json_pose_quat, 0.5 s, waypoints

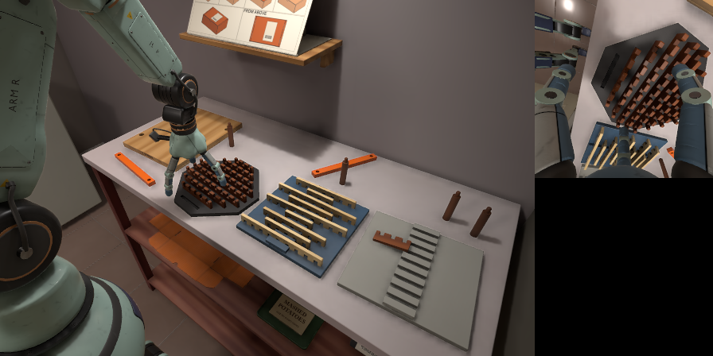R 384 93 935, 2 3 -100, 99 -14 2, 142, tips 0 -80 147, 69 40 147, -69 40 147. Camera -14 -469 1455, 61 48 -63, 60 -80 -3
{"arm": {"position": [0.384, 0.093, 0.935], "rotation": [0.004, -0.754, -0.656, -0.018], "gripper": 0.142, "thumb": [0.000, -0.080, 0.147], "index": [0.069, 0.040, 0.147], "middle": [-0.069, 0.040, 0.147]}}

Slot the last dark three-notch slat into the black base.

{"arm": {"position": [0.398, 0.041, 0.935], "rotation": [0.006, -0.852, -0.524, -0.019], "gripper": 0.104, "thumb": [0.000, -0.064, 0.146], "index": [0.050, 0.028, 0.147], "middle": [-0.049, 0.028, 0.147]}}
